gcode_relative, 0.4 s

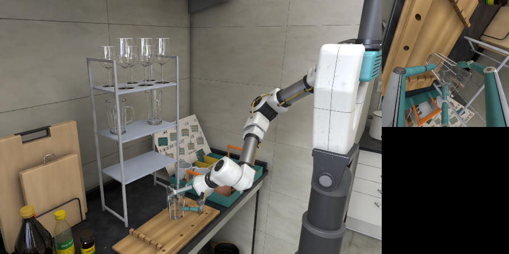R 522 83 111, 73 4 -68, 68 3 73, 69, tips 0 -35 198, 37 20 199, -40 21 199. Base. Camera -143 823 746, 60 -74 -31, -77 -63 1

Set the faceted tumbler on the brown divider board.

G91 G1 X0.4 Y-1.5 Z-17.7 A-0.1 B0.6 C0.0 S53.4
